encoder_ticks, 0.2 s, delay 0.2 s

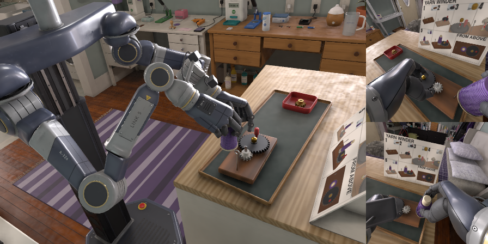R joints -1 60 -43 95 23 -96 70, 530 51 203, 7 45 -89, 99 -12 2, 28, tips 15 25 124, 24 67 125, 6 68 125, -10 43 56, -22 41 51. L joints 50 62 -81 115 24 -93 111, 526 159 118, 37 -32 -88, -65 -76 1, 23, tips 15 -20 124, 15 -73 125, 6 -43 74, -10 -40 64, -21 -39 59. Torso joints 577. Base. Camera 791 -503 655, -49 66 -57, 85 52 -12
2037,2734,1557,3131,2307,952,2850,28,15,25,124,24,67,125,6,68,125,-10,43,56,-22,41,51,2613,2753,1123,3358,2317,988,3311,23,15,-20,124,15,-73,125,6,-43,74,-10,-40,64,-21,-39,59,577,0,0,2048

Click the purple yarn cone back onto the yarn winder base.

1914,2790,1526,2957,2262,1022,2892,12,21,68,104,20,40,114,6,50,118,-10,43,56,-21,41,52,2925,2724,1029,3510,2373,1139,3151,23,15,-20,124,15,-72,125,6,-43,74,-10,-40,66,-21,-39,59,576,0,0,2048
